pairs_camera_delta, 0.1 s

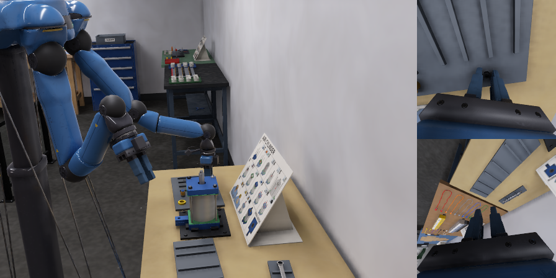R -177 111 1281, 44 90 -2, 59 -27 76, 19. L 1 182 2015, 3 94 33, 21 -33 92, 21. Base. Camera 843, -3 -95 -32

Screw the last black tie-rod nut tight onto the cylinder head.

R: position x=+0 y=+0 z=+0 | L: position x=-1 y=+1 z=+1 rotation rx=+0.0 ry=+0.0 rz=-0.1 | base forward=+0 left=+0 turn_left=+0.0
